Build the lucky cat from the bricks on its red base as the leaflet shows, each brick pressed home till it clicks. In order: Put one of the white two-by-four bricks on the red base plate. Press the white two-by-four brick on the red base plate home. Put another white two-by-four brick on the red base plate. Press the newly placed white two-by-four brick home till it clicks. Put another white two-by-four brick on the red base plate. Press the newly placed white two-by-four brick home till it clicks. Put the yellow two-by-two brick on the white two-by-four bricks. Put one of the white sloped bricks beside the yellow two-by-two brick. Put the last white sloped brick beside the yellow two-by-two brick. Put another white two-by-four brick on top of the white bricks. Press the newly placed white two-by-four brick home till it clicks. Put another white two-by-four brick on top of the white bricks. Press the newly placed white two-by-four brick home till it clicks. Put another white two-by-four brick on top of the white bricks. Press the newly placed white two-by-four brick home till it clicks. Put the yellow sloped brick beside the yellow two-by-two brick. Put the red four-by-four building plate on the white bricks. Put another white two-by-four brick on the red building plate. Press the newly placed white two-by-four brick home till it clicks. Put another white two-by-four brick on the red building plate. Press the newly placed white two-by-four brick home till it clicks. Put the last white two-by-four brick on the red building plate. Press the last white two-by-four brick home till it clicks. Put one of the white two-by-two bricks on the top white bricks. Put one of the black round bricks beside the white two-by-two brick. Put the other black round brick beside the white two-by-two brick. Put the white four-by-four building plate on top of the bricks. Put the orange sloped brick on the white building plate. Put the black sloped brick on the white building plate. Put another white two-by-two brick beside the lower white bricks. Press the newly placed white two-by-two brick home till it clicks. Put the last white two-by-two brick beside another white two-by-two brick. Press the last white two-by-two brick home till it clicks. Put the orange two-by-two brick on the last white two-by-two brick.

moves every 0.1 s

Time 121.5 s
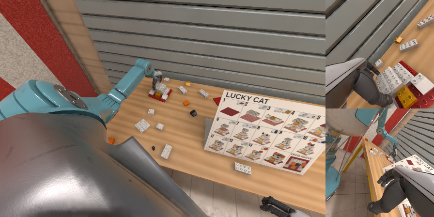C553 R583628237490598514444483581060t515510625i521584626m504585625e582581145 L487634404500600500454500411044t515493625i515413625m507456564e438594322 E545552

L501481503m500501503
L507482513m500500506
L511489521m500500506
L511499522m500500506
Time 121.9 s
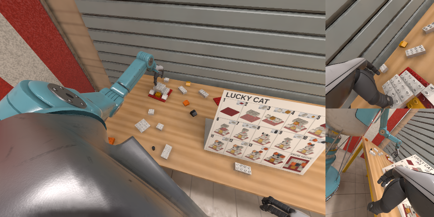C553 R583628237490598514444483581060t515510625i521584626m504585625e582581145 L490628411500600500454500411047t515495625i515410625m507456569e441590327 E545552

L508507516m500500505
L505510508
L502509503
L500508500m500500501
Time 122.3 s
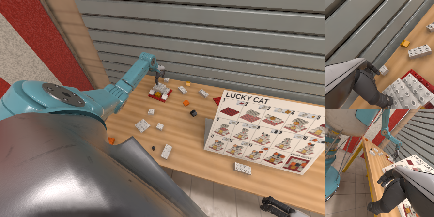C553 R583628237490598514444483581060t515510625i521584626m504585625e582581146 L492632414500600500454500411046t514495625i515410625m507456573e446588330 E545552

L499509499t501501500
L499510499
L499513499
L499516499
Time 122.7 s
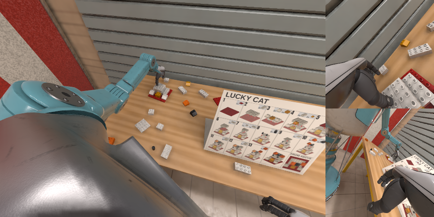C553 R583628237490598514444483581060t515510625i521584626m504585625e582581146 L492633415500600500454500411048t515497624i515410625m507456574e447588330 E545552

L498518498
L499521497t501499500
L500522496
L497522496
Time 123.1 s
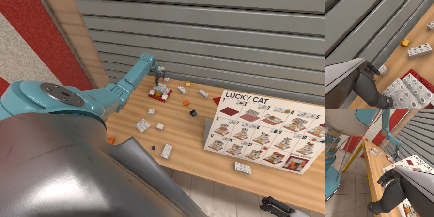C553 R583628238490598515444482581060t515510625i521584626m504585625e582581146 L492633415500600499454499411049t514497624i515410625m507456574e448587331 E545552

L494522497
Lt502498501
L496521497502500500500
L498515497
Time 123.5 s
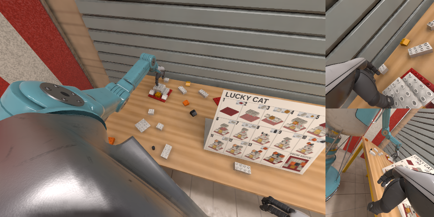C553 R583628238490598515444482581060t515510625i521584626m504585625e582581146 L491633415499600498454498411048t516496624i515410625m507456574e448587331 E545552

L500508496
L500501497t500499501
L500494498
L500488499
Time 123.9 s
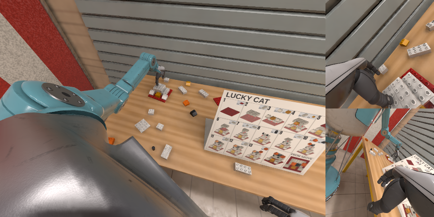C553 R583627237490598514444483581060t515510625i521584626m504585625e582581145 L491631414500600499454499411046t516495625i515410625m507456574e447588330 E545552

L500485500t500501500
L500491500
hold
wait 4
L501501500
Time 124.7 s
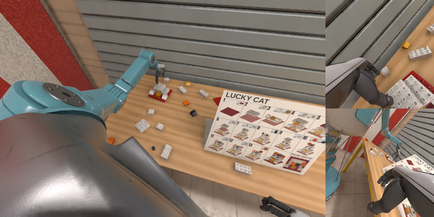C553 R583627237490598514444483581060t515510625i521584626m504585625e582581145 L491628414500600500454500411047t516495625i515410625m507456574e446588330 E545552

hold
hold
hold
L496492496t500505499i501496500
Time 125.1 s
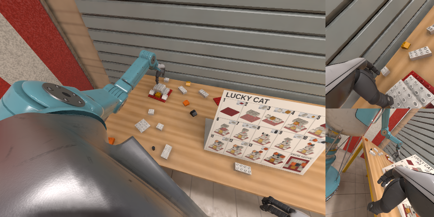C553 R583628237490598514444483581060t515510625i521584626m504585625e582581145 L492628413500600500454500411047t516495625i515410625m507456574e446588330 E545552

L491484489
L489476477500501500500i500497500
L491471465500502500500t500501500e476510485
L498470453499506500500e476511483
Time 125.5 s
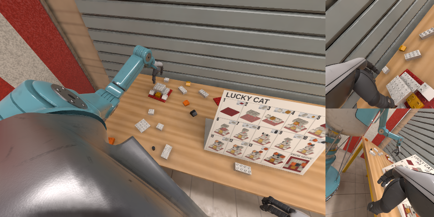C553 R583628237490598514444483581060t515510625i521584626m504585625e582581145 L488617402500600501452501412053t515500624i515407625m507456574e437590326 E545552

L505474445499510500500e479510483
L512479442499513500500
L517483441499514500500
L521487441499515500500
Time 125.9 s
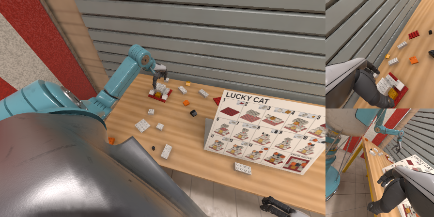C553 R583627237490598514444483581060t515510625i521584626m504585625e582581145 L493608378500600501437501423053t515499624i515407625m507456574e429594318 E545552

L525490441499517500500
L527493442499517500500
L529494443498518500500
L531495444498518500500
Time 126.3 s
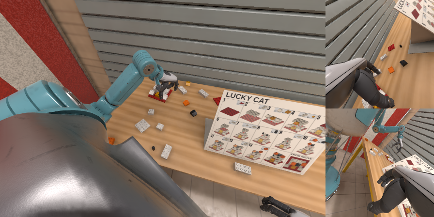C553 R583627237490598514444483581060t515510625i521584626m504585625e582581145 L504605353500600501419501441053t515499624i515407625m507456574e429597315 E545552

L533497444499518500500
L535498445499518500500e523509498
L536499446499518500500e528509498
L537500447499519500500e531508497
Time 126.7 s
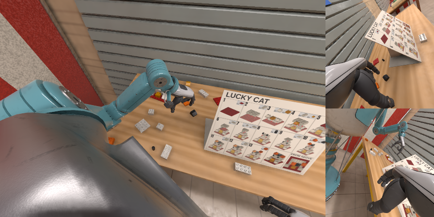C553 R583627237490598514444483581060t515510625i521584626m504585625e582581145 L519605330500600501407500464053t515499624i515407625m507456574e438600314 E545552

L537502448500518500500e533507496
L538503449500518500500e536507494
L540504451499518500500
L541506452499518499500
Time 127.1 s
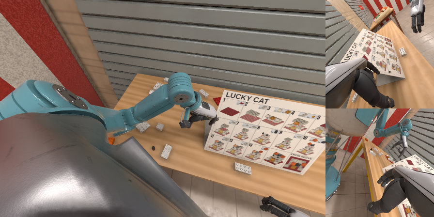C553 R583627237490599514444483581060t515510625i521584626m504585625e582581145 L535606308499600501401499490053t515499624i515407625m507456574e454603312 E545552

L542508453499517499500
L544510455499516499500
L545512456500516500500e537493498
L547515459500516499500e535483513
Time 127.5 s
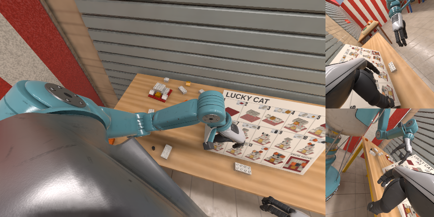C553 R583627237490599514444483581060t515510625i521584626m504585625e582581146 L554611288499600501401499514053t515499624i515407625m507456574e470602308 E545552

L548519464499514499500e534480512
L548524470499512499500e534486497
L548528475499510499500
L544533485499506499500
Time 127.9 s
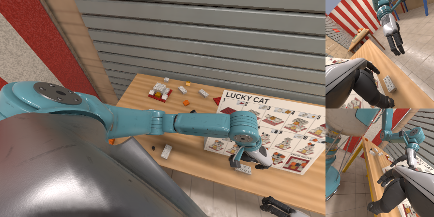C553 R583627237490599514444483581060t515510625i521584626m504585625e582581146 L574621276499600501405499531053t515499624i515407625m507456574e486596308 E545552

L537534495
L525528502
L514519505
L507510504
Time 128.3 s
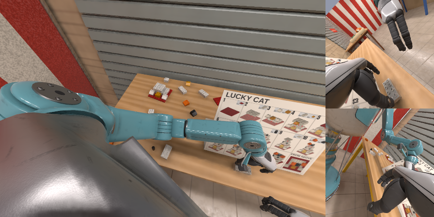C553 R583627237490598514444483581060t515510625i521584626m504585625e582581145 L583632276500600500405500531053t515499624i515407625m507456574e492594302 E545552

hold
L500500501
L499500501500500500500
L499501501
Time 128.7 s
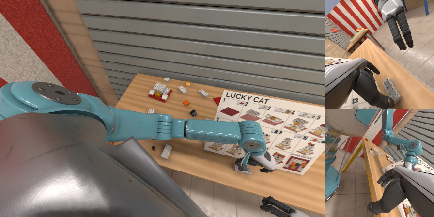C553 R583627237490598514444483581060t515510625i521584626m504585625e582581145 L583632276500600500405500531053t515499624i515407625m507456574e492595302 E545552

L498507502
L496513502
L496517502
L498519501
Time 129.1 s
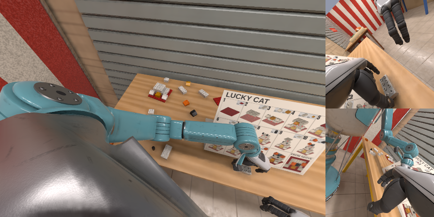C553 R583627237490598514444483581060t515510625i521584626m504585625e582581145 L582638277500600500405500531053t515499624i515407625m507456574e490596302 E545552

L500518500
L500514500
L500508500
hold
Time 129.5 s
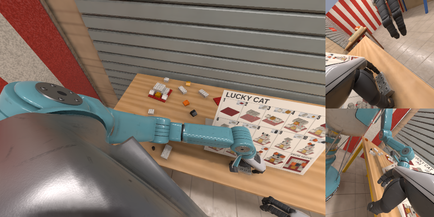C553 R583627237490598514444483581060t515510625i521584626m504585625e582581145 L582643277500600500405500531053t515499624i515407625m507456574e490597301 E545552

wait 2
Lt500493500i500507500
Lt500488500i500512500
Lt500487500i500513500
Lt500488500i500512500
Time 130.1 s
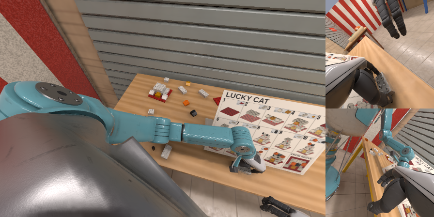C553 R583627237490598514444483581060t515510625i521584626m504585625e582581145 L582643277500600500405500531040t515491624i515416625m507456574e490597301 E545552

Lt500499500i501503500
Lt500495500i501506500m500500498
Lt500492500i501509500m500500497
hold
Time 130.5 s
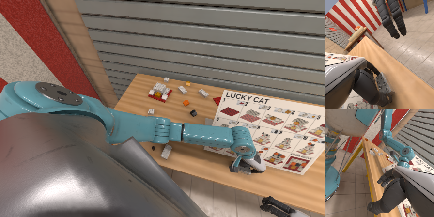C553 R583627237490598514444483581060t515510625i521584626m504585625e582581145 L582642277500600500405500531040t515491624i515417625m507456572e490597301 E545552

L499495499t501490500i501510500m500500497
L497486499m500500497
L490476498m500500497
L478466496i500509499m500500497
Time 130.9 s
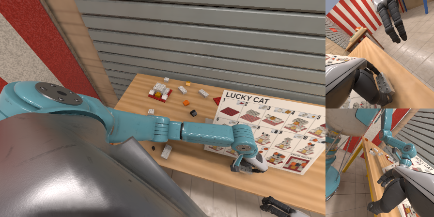C553 R583627237490598514444483581060t515510625i521584626m504585625e582581145 L580637277500600500405500531039t515491625i516417626m507456569e488597302 E545552

L467461500499498500500
L459461509499494501500m500500497
L454466518500491501500
L451472526500488501500m500500497
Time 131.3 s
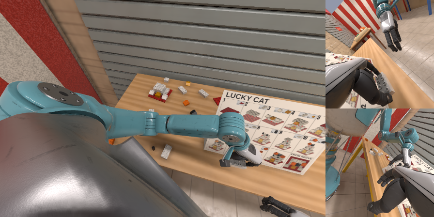C553 R583627237490598514444483581060t515510625i521584626m504585625e582581145 L564621280501600500403501524039t516491625i515417625m507456566e477599309 E545552

L452477533500485501500
L453481538500483501500
L454485542500482501500m500499499
L456489545500481501500
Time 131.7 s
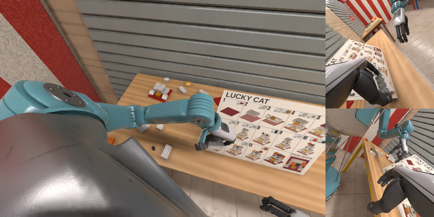C553 R583627237490598514444482581060t515510625i521584626m504585625e582581145 L544612296501600500400501501039t516491625i515417625m507456564e460599317 E545552

L458491547500480501500
L459493549500480501500
L460495550500480501500
L462497551500480501500
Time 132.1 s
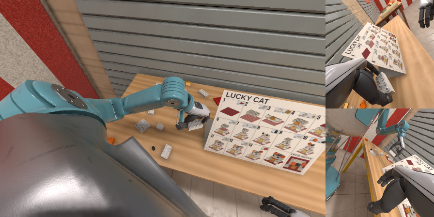C553 R583627237490598514444482581060t515510625i521584626m504585625e582581145 L527609316500600500404500472040t516491625i515417625m507455563e440595322 E545552

L464499552500479501500
L466500553500479500500
L468501554501480500500
L470503555501480500500
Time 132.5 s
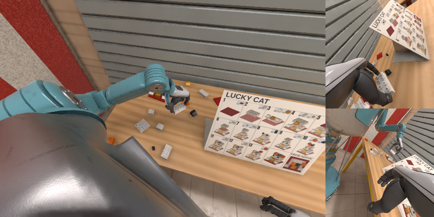C553 R583627237490598514444483581060t515510625i521584626m504585625e582581145 L512609339501600500417500444040t516491625i515417625m507455563e424588323 E545552

L472505556501480501500
L473506557500481501500
L477509558500482500500
L480512559501483500500
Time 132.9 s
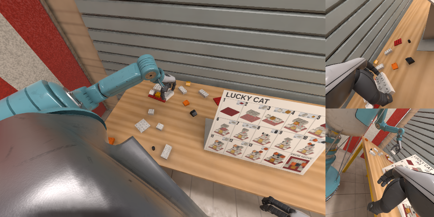C553 R583627237490598514444483581060t515510625i521584626m504585625e582581145 L501611363500600499436499423040t516491625i515417625m507455563e419584323 E545552

L485515558501484500500
L491519558501486500500
L500524553501490501500
L509528544501494501500
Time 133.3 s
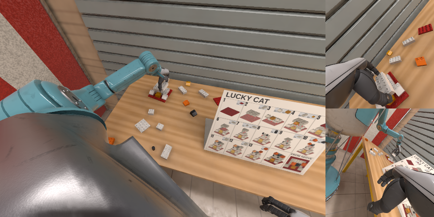C553 R583627237490598514444483581060t515510625i521584626m504585625e582581145 L497620388500600499452499412040t516491625i515417625m507455563e426585326 E545552

L513526531
L512520517
L508512507
L505506501
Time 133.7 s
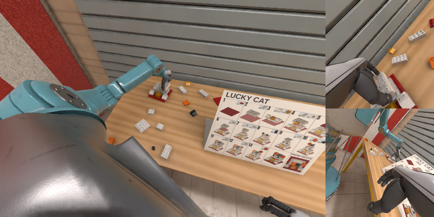C553 R583627237490598514444483581060t515510625i521584626m504585625e582581145 L501628397500600499454499411040t516491625i515417625m507455563e435587328 E545552

L502502500
hold
hold
L500504500
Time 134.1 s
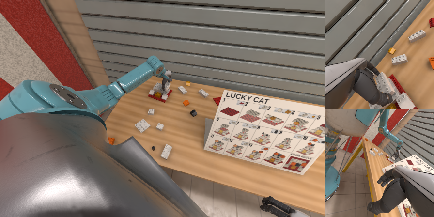C553 R583627237490598514444483581060t515510625i521584626m504585625e582581145 L501629397500600500454500411040t516491625i515417625m507455563e435587328 E545552

L500508500
L500509500
L499509500
L499509500
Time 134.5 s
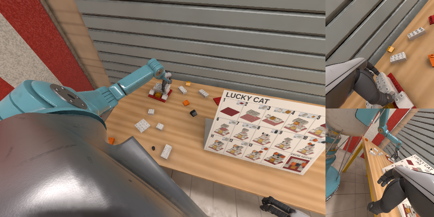C553 R583627237490598514444483581060t515510625i521584626m504585625e582581145 L501633397500600500454500411040t516491625i515417625m507455563e436588327 E545552

L499508500
L499507501
L499505501
L499503501
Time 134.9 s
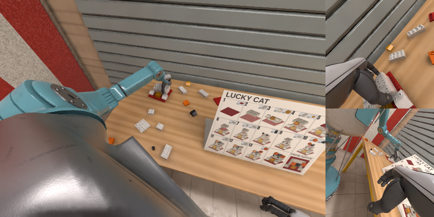C553 R583627237490598514444483581060t515510625i521584626m504585625e582581145 L501635397500600500454500411040t516491625i515417625m507455563e436589327 E545552

L500502501
L499501500
L499501498
L499502499
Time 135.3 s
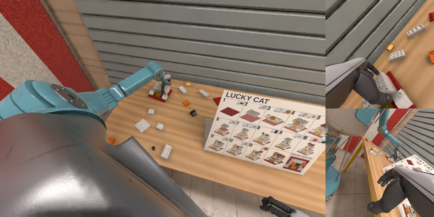C553 R583627237490598514444483581060t515510625i521584626m504585625e582581145 L501635397500600500454500411040t516491625i515417625m507455563e436589326 E545552

L500501501
L501501501
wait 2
L500500500t500493500i501507500
L500499500t500498500i500502500
Lt500501500i500499500
Lt500501500i500499500
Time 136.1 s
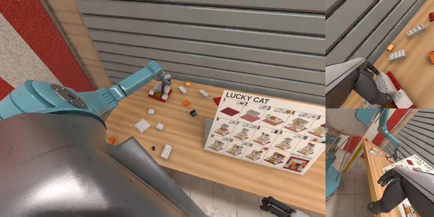C553 R583627237490598514444483581060t515510625i521584626m504585625e582581145 L501635397500600500454500411042t516492625i515415625m507455563e436589327 E545552

Lt500502500i500498500
L500497500t500502500i500498500
L501489501t500504500i500496500
L502481503t500503500i500496500m500501502
L507482512t499501500m500501506
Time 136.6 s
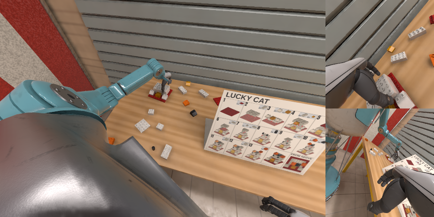C553 R583627237490598514444483581060t515510625i521584626m504585625e582581145 L501631398500600500454500411047t516495625i515412625m507455563e436588328 E545552

L511489521m500502507
L512499521m500501507
L510507515m500500506
L505510507
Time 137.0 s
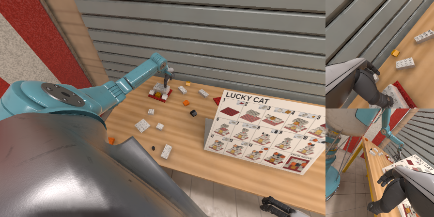C553 R583627237490598514444483581060t515510625i521584626m504585625e582581145 L505630405500600500454499411046t515495625i515411625m507457572e444585332 E545552

L501509503
L499508501
L499511500
L499514499t500499500
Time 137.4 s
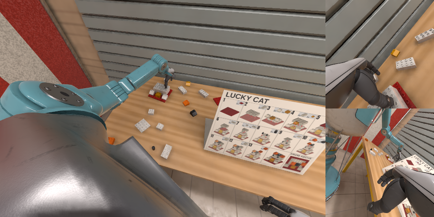C553 R583627237490598514444483581060t515510625i521584626m504585625e582581146 L506631407500600500454500411049t516498624i515411625m507457574e446585332 E545552

L498516499
L497518499t499497500
L496521498t499496500
L495524498t499495500
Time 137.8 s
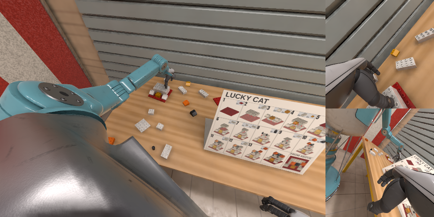C553 R583628238490598515444482581060t515510625i521584626m504585625e582581146 L506632407500600499454499411050t516499624i515411625m507457574e447585333 E545552

L494526498t498494500
L497525497t499494501
L500525496t498494501
L500525496t498494501
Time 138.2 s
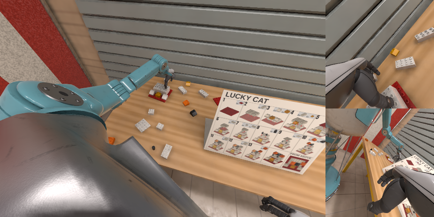C553 R583628238490598515444482581060t515510625i521584626m504585625e582581146 L506632408500600497454497411049t514498624i515411625m507457574e448585333 E545552

L498524496
L496518497t501492501
L496511498
L497504499t502492501
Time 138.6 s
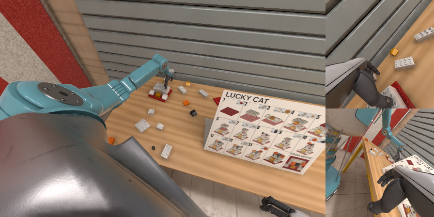C553 R583627237490598514444483581060t515510625i521584626m504585625e582581146 L506632407499600497454497411048t514496624i515411625m507457574e447585333 E545552

L498497499t501493501
L499491500
L500488500t500499500
L500491500t500504500
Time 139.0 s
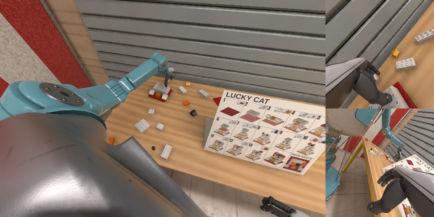C553 R583627237490598514444483581060t515510625i521584626m504585625e582581145 L506629406499600499454499411041t515490625i515411625m507457574e445585332 E545552

Lt500505499
hold
Lt500503500
L499499500500501500500t500497500i500504500
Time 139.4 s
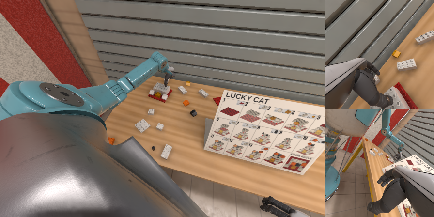C553 R583627237490598514444483581060t515510625i521584626m504585625e582581145 L506628406500600500454500411046t515495624i515411625m507457574e445585332 E545552

L495494501501503501500t500491500i500509500
L489489502502507502500t500488500i500513500
L481489504503516505500t500498500i500503500
L474492505505524507500t500495500i501506500m500500498
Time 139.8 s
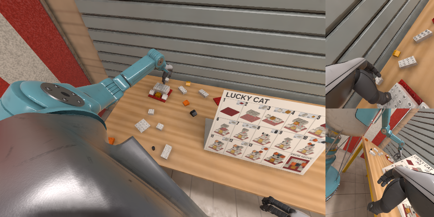C553 R583627237490598514444483581060t515510625i521584626m504585625e582581145 L501625407496600503443500418032t515486624i515421625m507457574e440582333 E545552

L469494505507530508500t500498500i500503500m500500501
L467496505509533508500
L466499505511534508500t500501500i500501500m500500501
L467501505511533506500t500496500i500505500m500500499
